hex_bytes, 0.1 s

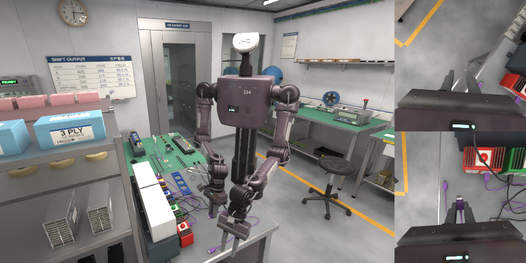R 57 668 667, -13 97 -20, -58 8 81, 16. L 100 660 486, -23 92 -31, -84 -3 55, 30. Base. Camera 790, -1 36 93, 100 2 0

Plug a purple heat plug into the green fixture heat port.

7DE90B7CE8307E9852FFF7BC8B080E7CF7B68E6BA7800800800
